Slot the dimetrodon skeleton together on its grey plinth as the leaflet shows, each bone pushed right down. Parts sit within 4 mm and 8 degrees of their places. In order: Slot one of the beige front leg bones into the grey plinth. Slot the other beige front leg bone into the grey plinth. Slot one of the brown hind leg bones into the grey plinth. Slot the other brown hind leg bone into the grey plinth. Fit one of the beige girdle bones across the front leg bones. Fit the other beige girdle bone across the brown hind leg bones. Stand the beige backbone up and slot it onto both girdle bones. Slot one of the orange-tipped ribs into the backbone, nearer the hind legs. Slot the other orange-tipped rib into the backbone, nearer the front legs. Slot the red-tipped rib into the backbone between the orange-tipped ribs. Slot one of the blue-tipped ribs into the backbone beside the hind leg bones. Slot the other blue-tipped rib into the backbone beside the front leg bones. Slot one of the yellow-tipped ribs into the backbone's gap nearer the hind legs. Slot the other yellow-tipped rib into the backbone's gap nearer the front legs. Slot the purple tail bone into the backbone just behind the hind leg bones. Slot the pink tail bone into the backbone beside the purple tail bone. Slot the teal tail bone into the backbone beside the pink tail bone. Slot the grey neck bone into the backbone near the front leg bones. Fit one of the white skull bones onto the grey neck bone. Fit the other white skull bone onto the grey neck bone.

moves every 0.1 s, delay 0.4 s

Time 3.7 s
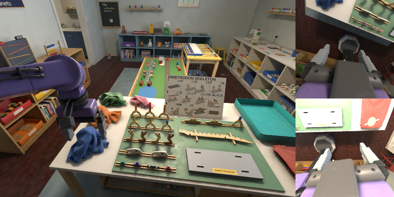C535 R637584321500600500600500504094e571520269 L450590322500600500600500504094e395530259 E497534

B497500425
B496500422
R501499499 B496500420
L501500499 B497500417
B497500415
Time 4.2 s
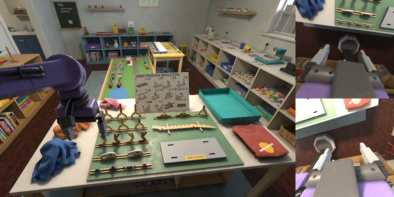C535 R637584320500600500600500504094e571520269 L451590323500600500600500504094e395530259 E497534

B496500415
B496500415
B496500415
B496500416
B497500419
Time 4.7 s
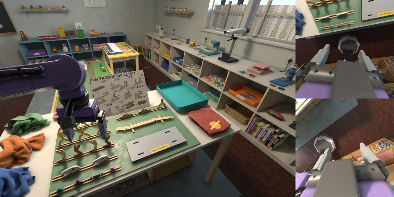C535 R637584320500600500600500504094e572520269 L451590323500600500600500504094e396530259 E497534

B497500422
R499500500 B497500425
B497500429
L499499499 B497500434
B497500440
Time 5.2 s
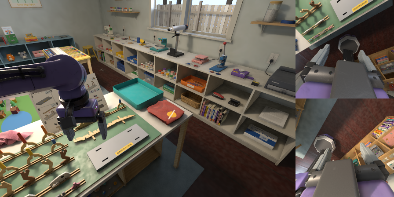C535 R637584320500600500600500504094e571520269 L451590323500600500600500504094e395530260 E497534

B497500446
R499500501 B498500452
B498500458
R499500501 L499500500 B498500465
B499500472
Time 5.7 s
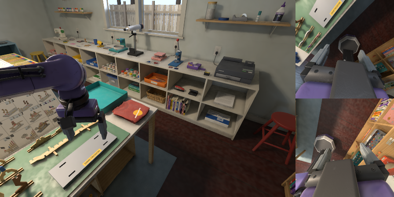C535 R637584320500600500600500504094e571520268 L451590323500600500600500504094e395530259 E497534

R499499500 B499500480
R498499501 B499500488
L498500500 B500500496
B507500504
R499500501 B517500514
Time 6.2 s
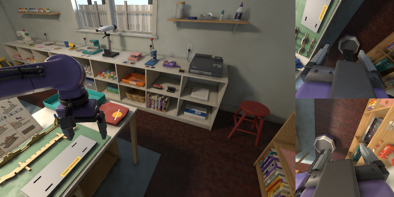C535 R637584320500600500600500504094e571520269 L450590323500600500600500504094e395530259 E497534

B530501525
L499503504 B541501535
R498501507 B551502541
L498502503 B558503547
R498500502 L498500501 B563503550
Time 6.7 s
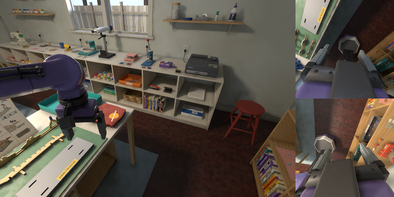C535 R636584321500600501600500504094e571520270 L450590323500600501600500504094e395530261 E497534

B565503550
B565503550
B561503548
R499499499 B555502543
B548502536
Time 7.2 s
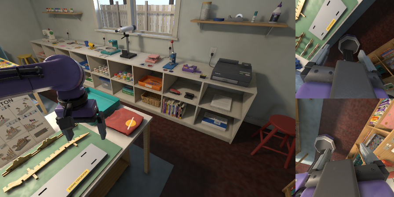C535 R636584321500600500600500504094e571520269 L450590322500600500600500504094e395530259 E497534

B538501529
B526501520
R501499496 B514501510
R502498494 L502498496
hold
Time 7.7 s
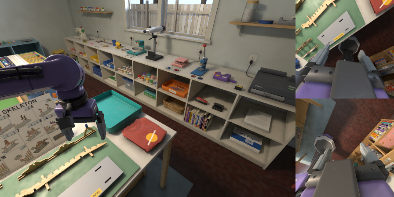C535 R636584321500600500600500504094e571520268 L450590322500600500600500504094e395530258 E497534

hold
hold
R499501503
hold
R500500500
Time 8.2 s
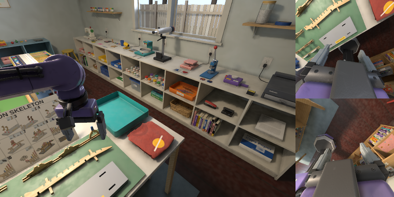C535 R636584321500600500600500504094e571520269 L450590322500600500600500504094e395530259 E497534

hold
hold
hold
hold
E509503
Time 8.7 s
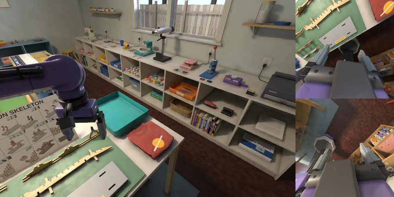C535 R636584321500600500600500504094e571520268 L450590322500600500600500504094e395530259 E497534

E533511
E567522
E600532
E623540
E631542
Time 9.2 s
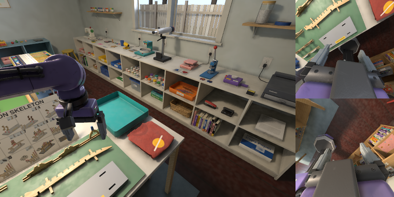C535 R637584320500600500600500503094e572520268 L451590323500600500600500503094e395530260 E498534

E623540
E600532
E565521
hold
hold
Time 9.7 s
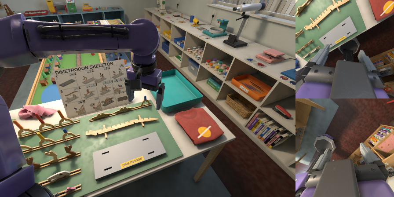C544 R666580243500600500589500455094e584516229 L504586334500600500589500455094e425526306 E527544

hold
hold
hold
hold
L494504501
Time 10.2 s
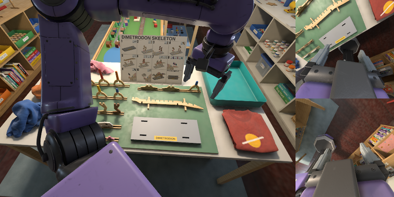C551 R661577184500600500568500426094e579513200 L542583327500600500568500426094e458523328 E547550

L486510503
L472517507500502501500
L460523510499504502500
L450526513499508503500e456527513
L444528515498512504500e453536515
L441527516498514505500e451550517
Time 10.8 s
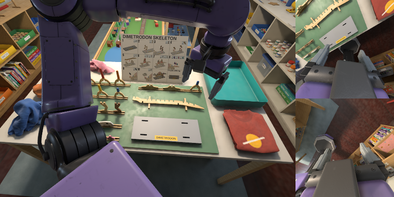C551 R661577183500600500567500426094e579513199 L539585327500600500567500426094e456524329 E547550

L440526516498515506500e452562516
L440525517498516507500e454569511
L440524518498516507500e457570503
L440524519499516507500e460570495
L440524518499515507500
